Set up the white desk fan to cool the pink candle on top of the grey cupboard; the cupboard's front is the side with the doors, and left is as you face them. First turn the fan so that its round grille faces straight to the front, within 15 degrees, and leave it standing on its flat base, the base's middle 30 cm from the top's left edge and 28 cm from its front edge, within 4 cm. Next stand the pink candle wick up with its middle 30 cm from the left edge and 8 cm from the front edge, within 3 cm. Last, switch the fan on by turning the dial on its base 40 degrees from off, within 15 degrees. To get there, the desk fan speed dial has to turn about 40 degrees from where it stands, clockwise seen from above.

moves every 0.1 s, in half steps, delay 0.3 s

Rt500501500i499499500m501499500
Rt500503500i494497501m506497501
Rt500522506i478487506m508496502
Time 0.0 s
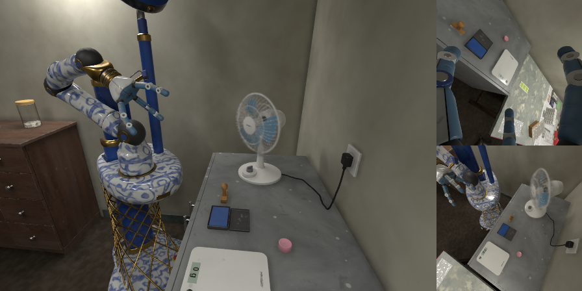C522 R449541414575561475501461408142t500418647i571541647m429541647e340526476

Rt500533507i478487505m508495501
Rt500533506i478487504m508495501
Rt500526501i478487500m507496500
Rt500516499i478487499m507496500
Rt500511497i482490497m507496499
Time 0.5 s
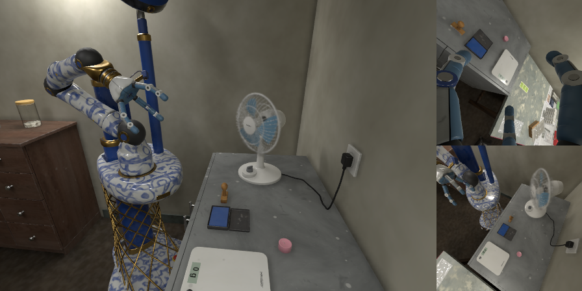C522 R449541414575561475501461408116t500438652i554531651m437537648e340526476

Rt500510496i487493496m507496499
Rt500512495i491495496m507496499
Rt500509496i494497497m505497499
Rt500505497
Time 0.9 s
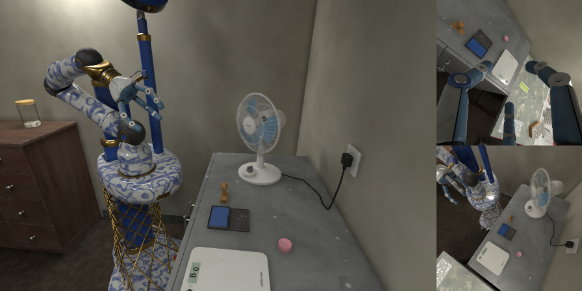C522 R449541414575561475501461408072t500465653i529517651m446531648e340526476

hold
hold
R508502500500500502500
R521506501501500504500
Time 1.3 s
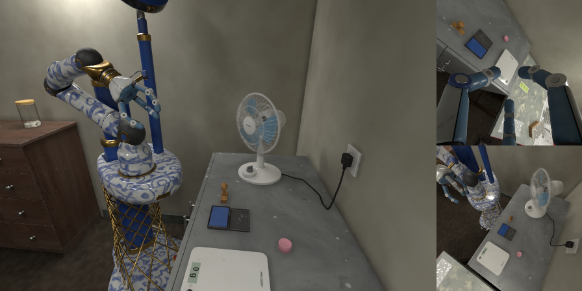C522 R449541414575561475501461408051t500477647i520512647m453527647e340526476

R538514504500500508500
R554520504498498511500
R574528502498496511500
R590536498496494509500
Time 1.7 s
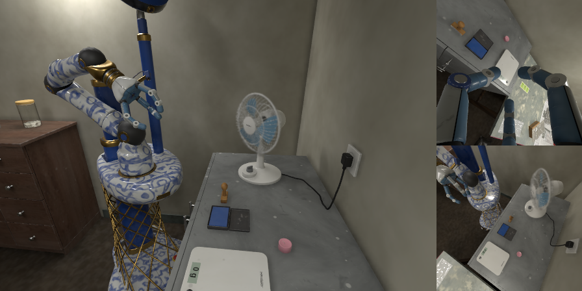C522 R452542414574562475502462408051t500477647i520512647m453527647e341524476

R600544496494494510500
R601548494491492506500
R601550492488490503500
R599552492486492501500
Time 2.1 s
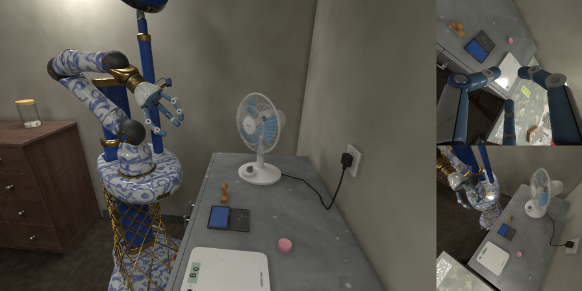C522 R471550414569569476509460409051t500477647i520512647m453527647e357507468

R599556494484492500500
R595558495481494498500
R585554497481496498500
R572546500483498498500
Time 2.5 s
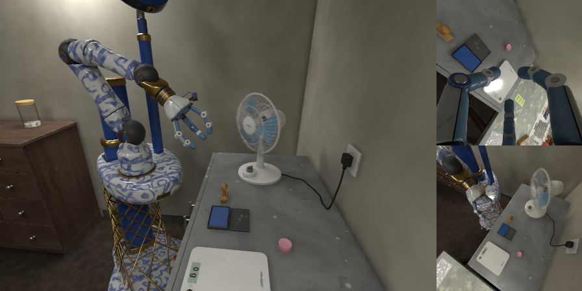C522 R489559412568569475515454413051t500477647i520512647m453527647e372497462

R560542503483500498500
R550538505485500497500
R536532506489500498500
R526524506491500498500
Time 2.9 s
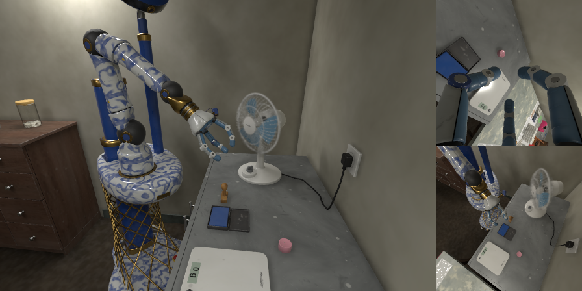C522 R506570412569565469517443419051t500477647i520512647m453527647e396490461

R524522505491502498500
R524524507491502498500
R524524507492502500500
R525524509490502500500
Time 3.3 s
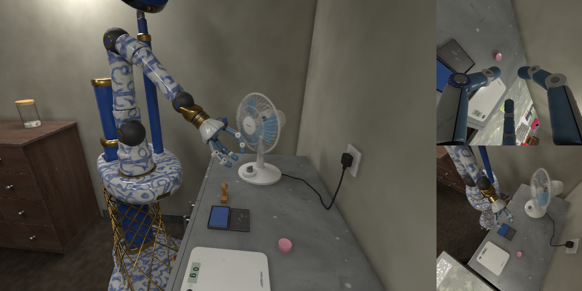C522 R513576413569562464516437424051t500477647i520512647m453527647e411488465

R535542521484504500500e551510433
R546568539475508499500
R541584556469512499500
R527586574467512497500
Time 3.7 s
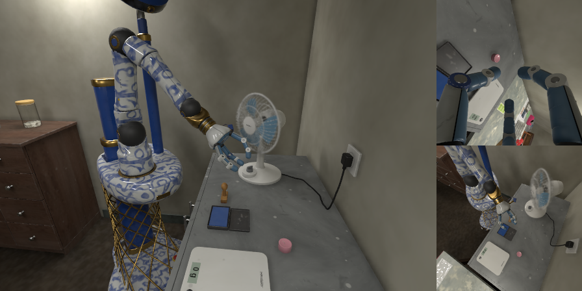C522 R519582414569559458515432429051t500477647i520512647m453527647e418489460

R508576588468510495500
R493568598469506491500
R482554602472502486500
R476542604475498481500
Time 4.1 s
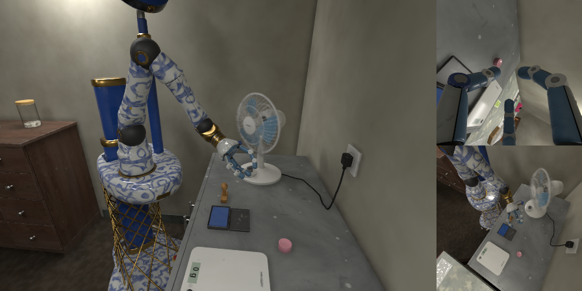C522 R526598426566548442509418443051t500477647i520512647m453527647e441498441

R471534607479492478500
R469528607485488477500e573570615
R469522607492482473500e544550642
R473516609496476474500e517538650
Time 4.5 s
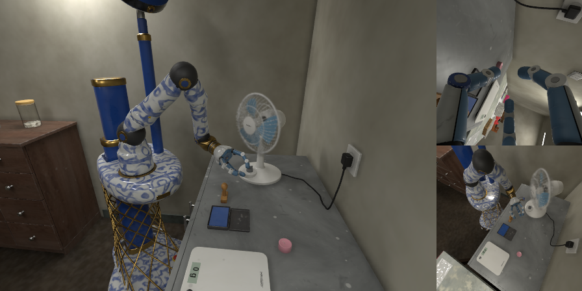C522 R522608447569529434500409460051t500477647i520512647m453527647e469516447

R481512605501472475500e499528642
R486510600507470478500e482520629
R494508594511468483500e469512609
R503506587511466487500e464504588
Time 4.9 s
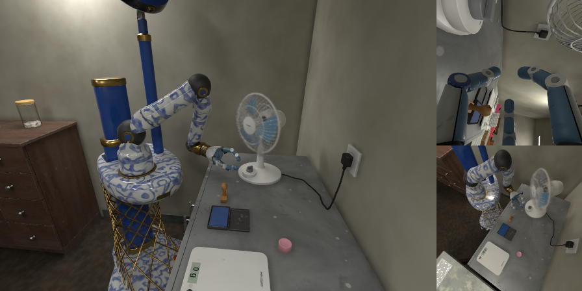C522 R516612470582513444489407464051t500477647i520512647m453527647e480528473

R510504574510468492500e467498565
R512500561507472496500e470494548
R512498546504478499500e478492530
R511498530502484500500
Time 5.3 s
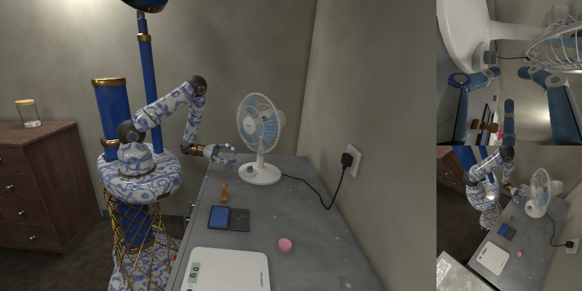C522 R516613489594505465488412454051t500477647i520512647m453527647e475531497

R508500517502490500500
hold
hold
hold
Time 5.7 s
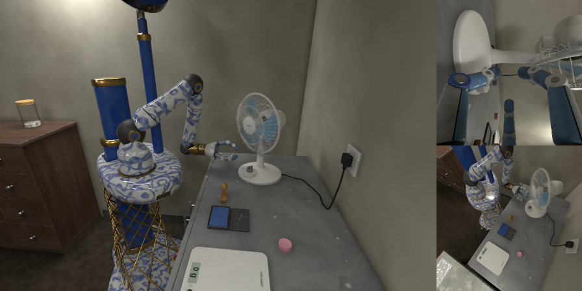C522 R518613498598505479494413451051t500477647i520512647m453527647e471530504

R519498494
R537500490
R548500487
R549502489
R549502489
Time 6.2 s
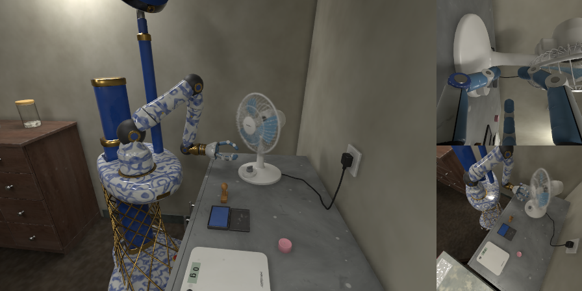C522 R520613498598505480494413450051t500477647i520512647m453527647e471530503

R549502489
R547500489
R547502489
R541502491
